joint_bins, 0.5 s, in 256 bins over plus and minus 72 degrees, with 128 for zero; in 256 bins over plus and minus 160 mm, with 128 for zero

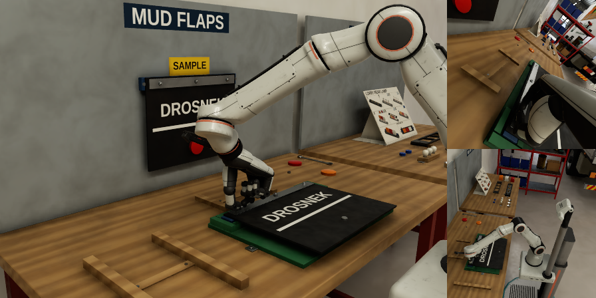R joints -24 32 92 -61 89 103, 622 108 42, 2 0 -100, 2 -100 0, 0, tips 25 52 155, 26 80 157, 9 63 94, -14 59 84, -31 58 76. Torso joints 508. Base. Camera -71 893 460, 68 -70 -23, -71 -70 1

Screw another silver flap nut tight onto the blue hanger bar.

142 157 78 139 197 161 0 129 130 127 128 127 128 128 129 126 127 130 125 127 129 126 128 128 128 128
